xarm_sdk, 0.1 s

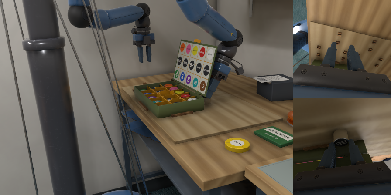R 424 -52 51, -50 0 -87, 1 -100 0, 34. L 309 325 136, 0 0 -100, 100 6 0, 29. Base. Camera -81 -958 376, 27 91 -31, 95 -31 -6
right.set_servo_cartesian([424.3, -52.0, 51.2, 180.0, 30.1, 0.5])
right.set_gripper_position(306)
left.set_servo_cartesian([309.1, 325.0, 135.6, -180.0, 0.0, 93.4])
left.set_gripper_position(266)
base.move(0.0, 0.0, 0.0)

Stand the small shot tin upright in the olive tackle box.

right.set_servo_cartesian([427.6, -52.4, 60.0, 179.9, 30.1, 0.5])
right.set_gripper_position(3)
left.set_servo_cartesian([309.1, 324.9, 135.6, -180.0, 0.0, 93.4])
